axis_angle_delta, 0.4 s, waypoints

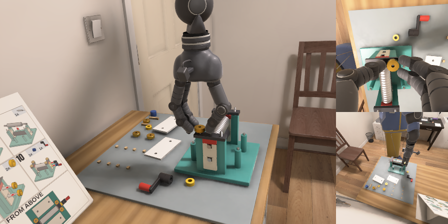R 745 25 148, -1 1 -100, 87 -49 -1, 24, tips 0 -24 176, 15 23 178, -15 23 178. Camera 778 612 429, 7 -92 -38, -100 -4 -8

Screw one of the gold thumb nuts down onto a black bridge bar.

position: 0.0 0.0 0.0; rotation: -0.13 0.01 -0.99 1.8; gripper: 1.7; thumb: 0.0 0.1 0.0; index: 0.0 -0.4 0.0; middle: 0.0 -0.7 0.0
